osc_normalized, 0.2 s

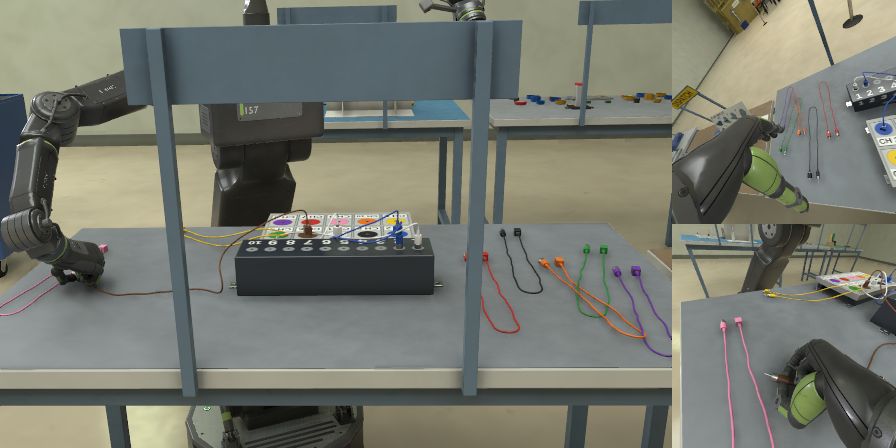R 318 -482 3, -49 -13 -86, -28 96 1, 0, tips 18 36 106, 18 57 108, 7 43 65, -10 41 58, -22 41 53. L 407 383 345, 0 0 -100, -100 0 0, 96, tips 15 12 123, 21 -106 124, 4 -106 125, -13 -107 122, -28 -104 102. Base. Camera 1709 -481 530, -88 35 -31, 38 93 -2

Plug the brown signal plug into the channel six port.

[-0.022, 0.060, 0.214, 0.029, -0.075, 0.001, 0.99, -0.010, -0.026, 0.031, -0.007, 0.022, 0.033, 0.000, 0.006, -0.011, 0.000, 0.004, -0.008, -0.001, 0.005, -0.008, 0.001, -0.002, 0.000, 0.000, 0.000, 0.000, -1.00, 0.000, 0.000, 0.000, 0.000, 0.000, 0.000, 0.000, 0.000, 0.000, 0.000, 0.000, 0.000, 0.000, 0.000, 0.000, 0.000, 0.000, 0.000]
